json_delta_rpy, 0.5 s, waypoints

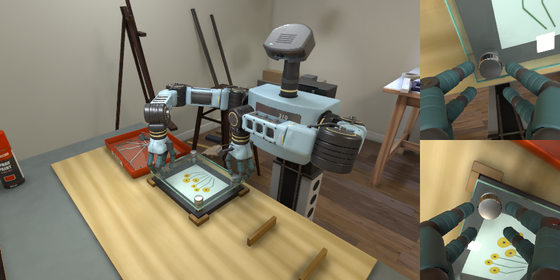R 491 -221 82, 0 0 -100, -92 -38 0, 36, tips 18 -26 131, 19 26 131, -19 25 131, -19 -26 131. L 311 0 83, 0 0 -100, -25 -97 0, 36, tips 19 26 131, 19 -26 131, -19 -26 131, -19 26 131. Base. Camera 871 495 613, -58 -67 -47, -75 66 -2

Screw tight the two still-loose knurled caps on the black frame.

{"right": {"position": {"x": -11.4, "y": -19.0, "z": -0.1}, "rotation": {"roll": 0.1, "pitch": 0.0, "yaw": 74.2}, "thumb": {"thumb_x": 0.0, "thumb_y": 0.2, "thumb_z": 0.0}, "index": {"index_x": 0.0, "index_y": 0.5, "index_z": -0.1}, "middle": {"middle_x": 0.0, "middle_y": -0.2, "middle_z": 0.0}, "ring": {"ring_x": 0.0, "ring_y": 0.4, "ring_z": 0.2}}, "left": {"position": {"x": 8.3, "y": -20.8, "z": 0.6}, "rotation": {"roll": -0.7, "pitch": 0.3, "yaw": 74.1}, "thumb": {"thumb_x": 0.2, "thumb_y": 0.4, "thumb_z": 0.0}, "index": {"index_x": 0.0, "index_y": 0.1, "index_z": 0.1}, "middle": {"middle_x": 0.0, "middle_y": 0.3, "middle_z": -0.3}, "ring": {"ring_x": 0.0, "ring_y": -0.6, "ring_z": -0.8}}}
